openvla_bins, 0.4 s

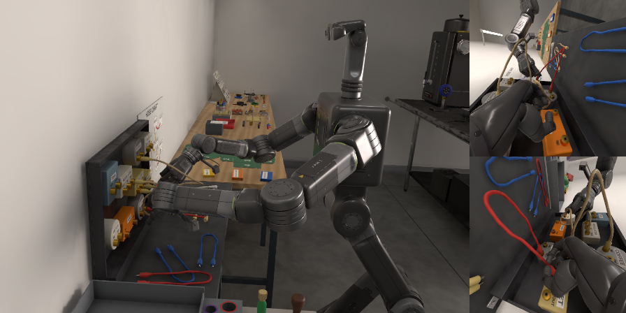R -255 117 1498, -75 62 22, -3 30 -95, 0, tips 17 37 106, 20 54 108, 6 45 63, -10 43 56, -22 42 51. L -248 183 1266, -63 58 52, -31 43 -85, 5, tips 18 -32 106, 18 -62 108, 6 -43 74, -10 -40 66, -21 -39 60. Base. Camera 1513, 4 -95 -29

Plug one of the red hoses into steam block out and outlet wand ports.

128 128 128 128 128 128 0 128 126 129 128 129 129 128 128 128 128 128 128 128 128 128 128 128 128 128 128 128 14 128 128 128 128 128 128 128 128 128 128 128 128 128 128 128 128 128 128
